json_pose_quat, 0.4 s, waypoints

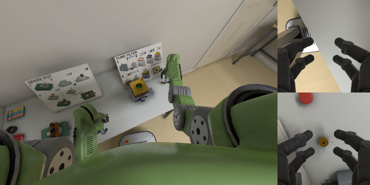R 577 -337 55, 0 0 -100, -100 -8 0, 37, tips 18 -26 147, 18 26 146, -18 26 147, -18 -26 147. L 237 188 181, 0 0 -100, 98 -18 0, 37, tips 19 26 146, 18 -26 147, -18 -26 147, -18 26 147. Base. Camera 94 -11 853, 44 -7 -89, -17 -99 0
{"right": {"position": [0.577, -0.337, 0.055], "rotation": [0.001, -0.735, 0.678, 0.001], "gripper": 0.037, "thumb": [0.018, -0.026, 0.147], "index": [0.018, 0.026, 0.146], "middle": [-0.018, 0.026, 0.147], "ring": [-0.018, -0.026, 0.147]}, "left": {"position": [0.237, 0.188, 0.181], "rotation": [0.002, -0.769, -0.639, 0.001], "gripper": 0.037, "thumb": [0.019, 0.026, 0.146], "index": [0.018, -0.026, 0.147], "middle": [-0.018, -0.026, 0.147], "ring": [-0.018, 0.026, 0.147]}, "base": [0.000, 0.000, 0.000]}

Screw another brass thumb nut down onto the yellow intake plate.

{"right": {"position": [0.581, -0.335, 0.027], "rotation": [0.001, -0.810, 0.587, 0.001], "index": [0.018, 0.026, 0.147], "ring": [-0.018, -0.026, 0.146]}, "left": {"thumb": [0.019, 0.027, 0.146], "index": [0.018, -0.027, 0.147], "middle": [-0.018, -0.026, 0.146], "ring": [-0.018, 0.026, 0.146]}}
